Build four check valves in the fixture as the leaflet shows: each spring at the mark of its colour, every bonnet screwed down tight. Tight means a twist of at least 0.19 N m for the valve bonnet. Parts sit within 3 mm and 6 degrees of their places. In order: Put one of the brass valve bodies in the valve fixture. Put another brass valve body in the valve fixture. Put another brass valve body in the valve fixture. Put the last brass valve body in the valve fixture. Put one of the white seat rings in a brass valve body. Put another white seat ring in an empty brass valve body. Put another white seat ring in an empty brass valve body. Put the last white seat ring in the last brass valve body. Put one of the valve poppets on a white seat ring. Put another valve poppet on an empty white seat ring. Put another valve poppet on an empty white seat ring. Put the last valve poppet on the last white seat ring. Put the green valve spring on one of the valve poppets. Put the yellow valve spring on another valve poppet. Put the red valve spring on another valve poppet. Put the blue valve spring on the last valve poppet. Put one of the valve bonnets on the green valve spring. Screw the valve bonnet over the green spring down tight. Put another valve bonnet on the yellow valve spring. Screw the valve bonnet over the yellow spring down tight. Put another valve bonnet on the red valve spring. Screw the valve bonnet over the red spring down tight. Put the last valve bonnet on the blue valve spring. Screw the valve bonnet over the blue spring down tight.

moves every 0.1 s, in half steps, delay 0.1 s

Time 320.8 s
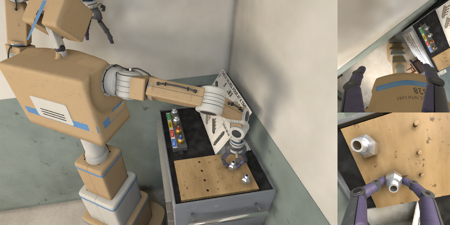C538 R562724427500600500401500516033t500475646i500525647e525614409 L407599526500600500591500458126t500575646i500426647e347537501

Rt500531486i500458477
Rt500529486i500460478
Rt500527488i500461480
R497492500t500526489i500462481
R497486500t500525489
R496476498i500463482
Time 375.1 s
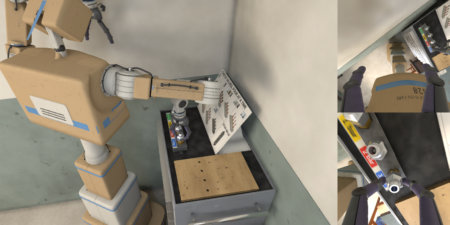C538 R501716471500600500595500469033t500476647i500526648e527621432 L407599527500600500591500458126t500575646i500426647e348537501

R499498498500498500500t500514494i500480492
R497498500500516500500t500522491i500470487
R497498500500556500500t500523490i500469486
R496496498500596500500t500524490i500467485e500498503
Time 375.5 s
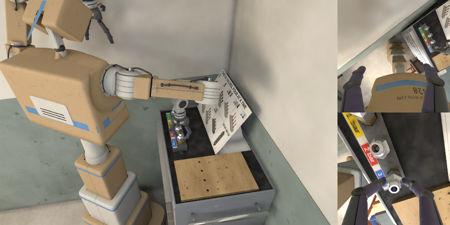C538 R501717471500600500594500467030t500477646i500524646e527621432 L407599526500600500591500458126t500575646i500426647e348537501

R496496498502618499500t500524490i500466484
R497496500502622499500t500525490i500465484
R498496497500622500500
R498496497500622500500
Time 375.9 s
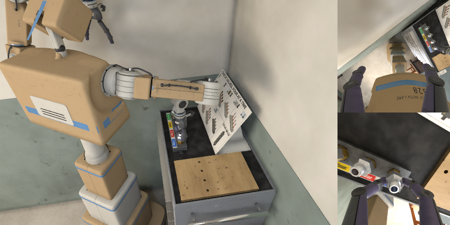C538 R501717471500600500539500408030t500478646i500524646e527621432 L407599526500600500591500458126t500575646i500426647e348537501

R496496498500622500500
R496496498500624500500
R496496498500620500500t500524490i500467485e500500503
R496498498500620500500
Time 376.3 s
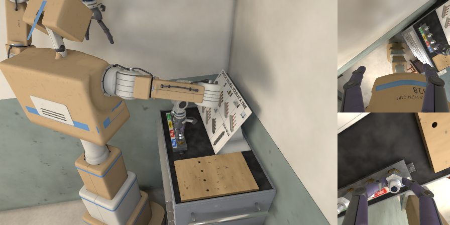C538 R501717471500600501455500411030t500477646i500524646e527623431 L407599526500600500591500458126t500575646i500426647e347537501

R496496498498624501500
R496496498498624501500
R496498498500622500500
R494496499500624500500
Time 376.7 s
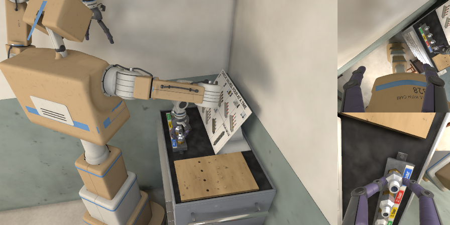C538 R501717471500600500403500477030t500477646i500524646e526623431 L407599527500600500591500458126t500575646i500426647e347537501

R494496499500624500500
R494498499500620500500e500500503
R494496499500620500500
R496496501500624500500
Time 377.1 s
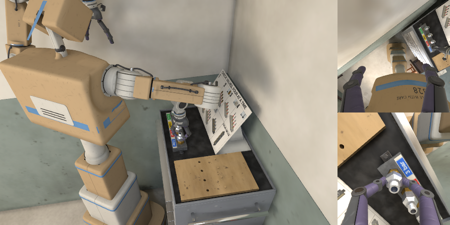C538 R501717471500600500413500550030t500477646i500524646e526624430 L407599526500600500591500458126t500575646i500426647e347537501

R497498500500622500500
R497496500500624500500
R497496500500620500500
R497498500500620500500
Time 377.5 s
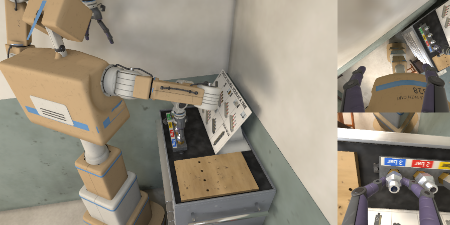C538 R501717471500600500494500600030t500478646i500524646e526625430 L407599526500600500591500458126t500575646i500426647e347537501

R497496500500622500500e500500500
R497496500502614499500t500518493i500474490
R497496500502576499500t500506498i500491497
R497494500500530500500t500499500i500501500
